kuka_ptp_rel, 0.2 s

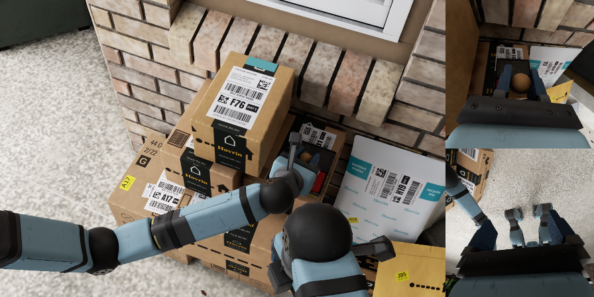R joints 98 14 -85 90 -82 97 -102, 563 19 1001, 0 0 -100, 0 -100 0, 94. L joints 28 5 -10 79 138 59 53, 780 360 729, 74 56 -37, 60 -80 0, 30. Torso joints 145. Camera 395 -155 1674, 18 54 -82, 94 -35 -2

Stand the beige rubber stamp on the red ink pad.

L: PTP_REL {A1 0.15, A2 0.06, A3 0.11, A4 -1.14, A5 -0.28, A6 -0.84, A7 0.65}
L: GRIP(25.2)
